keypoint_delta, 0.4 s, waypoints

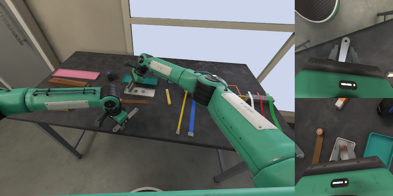R -112 545 589, -52 84 -16, -29 1 96, 22. L -140 553 329, 0 100 0, -79 0 62, 37. Camera 565, 0 73 68, 100 0 0

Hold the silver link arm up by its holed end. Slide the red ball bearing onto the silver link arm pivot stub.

R500500500493500521505500479 L500496500529500477471500523
